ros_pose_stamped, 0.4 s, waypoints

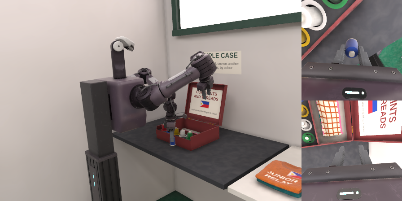R 578 -168 324, 42 25 -87, 90 -2 43, 36. L 345 -75 77, 0 0 -100, -72 -69 0, 32. Base. Camera -653 -1185 653, 60 78 -21, 78 -62 -8
right_pose: {position: {x: 0.5776, y: -0.1683, z: 0.3242}, orientation: {x: 0.671, y: 0.698, z: 0.242, w: 0.067}}
right_gripper: {position: 0.0355}
left_pose: {position: {x: 0.3453, y: -0.0749, z: 0.0770}, orientation: {x: 0.920, y: -0.391, z: 0.002, w: 0.001}}
left_gripper: {position: 0.0317}
base: {forward: 0.0000, left: 0.0000, turn_left: 0.000}

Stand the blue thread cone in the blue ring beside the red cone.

right_pose: {position: {x: 0.5775, y: -0.1681, z: 0.3241}, orientation: {x: 0.671, y: 0.698, z: 0.242, w: 0.067}}
left_pose: {position: {x: 0.3547, y: -0.0362, z: 0.1098}, orientation: {x: 0.920, y: -0.391, z: 0.001, w: 0.001}}
left_gripper: {position: 0.0268}
base: {forward: 0.0002, left: 0.0000, turn_left: 0.000}
